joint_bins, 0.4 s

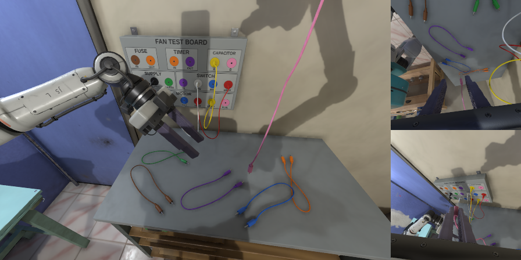R joints 138 49 -72 91 -66 87 64, 436 -153 593, 62 52 -59, 14 -81 -57, 11. L joints 84 37 -72 98 -61 73 133, 425 -1 223, -19 -69 -70, 97 -26 0, 49. Torso joints 305. Base. Head 0 40. Camera 155 0 504, 77 0 -64, 0 -100 0

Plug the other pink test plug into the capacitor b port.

128 128 128 128 128 128 128 0 118 101 120 122 118 104 138 98 128 128 128 128 128 128
